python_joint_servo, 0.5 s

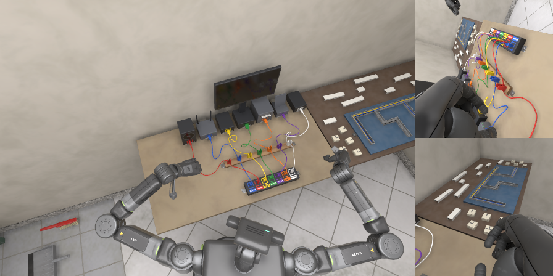R joints 86 81 -74 109 51 -69 110, 539 -451 217, 53 28 -80, 44 -90 -3, 14, tips 18 26 107, 18 68 108, 6 43 74, -10 40 66, -22 39 59. L joints 89 73 -68 123 98 -57 -39, 441 220 224, 46 3 -89, -16 99 -5, 12, tips 15 -28 124, 15 -66 125, 6 -43 74, -10 -41 66, -22 -39 59. Torso joints 249. Base. Camera -60 86 1461, 48 5 -88, 4 -100 -4
right.servo_j([1.509, 1.405, -1.285, 1.904, 0.893, -1.206, 1.926])
right.gripper.move(0.014)
right.move_thumb(0.018, 0.026, 0.107)
right.move_index(0.018, 0.068, 0.108)
right.move_middle(0.006, 0.043, 0.074)
right.move_ring(-0.010, 0.040, 0.066)
right.move_little(-0.022, 0.039, 0.059)
left.servo_j([1.548, 1.278, -1.195, 2.147, 1.704, -0.997, -0.687])
left.gripper.move(0.012)
left.move_thumb(0.015, -0.028, 0.124)
left.move_index(0.015, -0.066, 0.125)
left.move_middle(0.006, -0.043, 0.074)
left.move_ring(-0.010, -0.041, 0.066)
left.move_little(-0.022, -0.039, 0.059)
torso.move(0.249)
base.move(0.000, 0.000, 0.000)

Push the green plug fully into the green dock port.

right.servo_j([1.508, 1.408, -1.286, 1.900, 0.894, -1.202, 1.923])
right.gripper.move(0.015)
right.move_thumb(0.017, 0.025, 0.107)
right.move_index(0.018, 0.067, 0.108)
right.move_middle(0.006, 0.044, 0.074)
right.move_little(-0.021, 0.039, 0.059)
left.servo_j([1.550, 1.273, -1.196, 2.148, 1.700, -0.998, -0.680])
left.move_middle(0.006, -0.044, 0.074)
left.move_ring(-0.010, -0.041, 0.065)
left.move_little(-0.021, -0.040, 0.058)
